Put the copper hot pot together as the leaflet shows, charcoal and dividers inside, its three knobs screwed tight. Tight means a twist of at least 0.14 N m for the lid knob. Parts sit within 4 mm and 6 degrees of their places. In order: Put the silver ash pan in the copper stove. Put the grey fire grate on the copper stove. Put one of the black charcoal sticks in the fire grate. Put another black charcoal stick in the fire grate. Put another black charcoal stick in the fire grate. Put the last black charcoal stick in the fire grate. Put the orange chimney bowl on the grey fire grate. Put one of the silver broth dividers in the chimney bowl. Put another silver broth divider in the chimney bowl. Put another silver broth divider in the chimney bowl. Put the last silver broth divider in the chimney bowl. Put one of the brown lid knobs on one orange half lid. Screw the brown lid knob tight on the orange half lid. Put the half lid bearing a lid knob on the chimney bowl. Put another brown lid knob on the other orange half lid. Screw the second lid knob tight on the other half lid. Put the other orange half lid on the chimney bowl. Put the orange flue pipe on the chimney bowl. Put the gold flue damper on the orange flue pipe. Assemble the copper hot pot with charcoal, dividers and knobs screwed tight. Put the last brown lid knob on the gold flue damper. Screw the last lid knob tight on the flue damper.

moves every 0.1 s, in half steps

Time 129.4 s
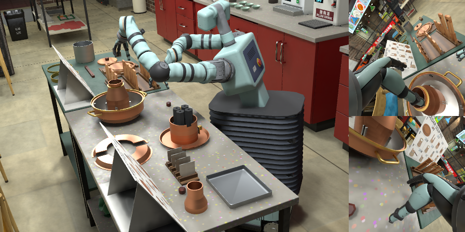C526 R464713783500600500405500532081t513489603i518589604m504590605e506671848 L425657748501600501564500423081t513511603i518411604m503410606e474655681

hold
hold
hold
hold
hold
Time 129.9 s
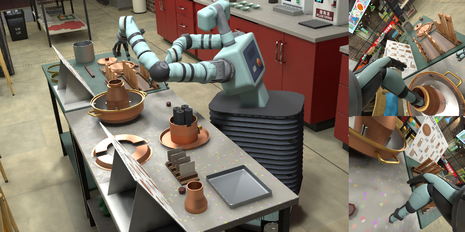C526 R464713783500600500405500532081t513489603i518589604m504590605e506671848 L425657748501600501564500423081t513511603i518411604m503410606e474655681

hold
hold
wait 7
B498503500
B490511500
B480520499
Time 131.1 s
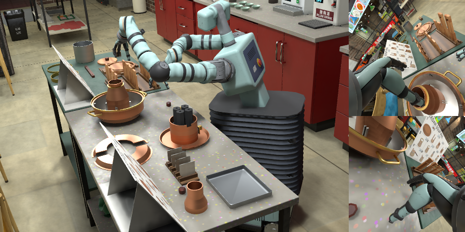C526 R464713782500600499405500532081t513489603i518589604m504590605e507671845 L425657748501600500564500423081t513511603i518411604m503410606e475655678

B476525499
B479522500
B489512500
hold
hold
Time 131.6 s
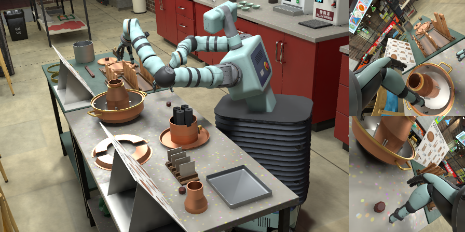C526 R469713769500600500405500533081t513489603i518589604m504590605e512672835 L430657734501600501564500423081t513511603i518411604m503410606e478655668

hold
hold
hold
hold
hold
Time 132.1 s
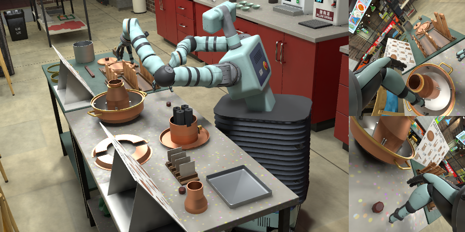C526 R469713769500600500405500533081t513489603i518589604m504590605e511671834 L430657734500600501564500423081t513511603i518411604m503410606e479655667

hold
hold
hold
L504496499
hold
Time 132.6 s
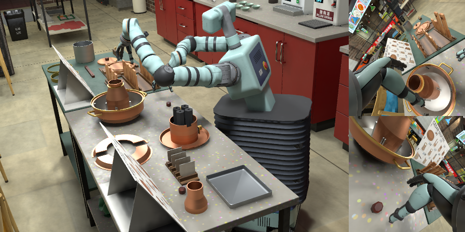C526 R469713769500600500405500533081t513489603i518589604m504590605e511671834 L430657735500600501564500423081t513511603i518411604m503410606e478655667

B502498500
B510490501
B520480501
B524476501
B520480501
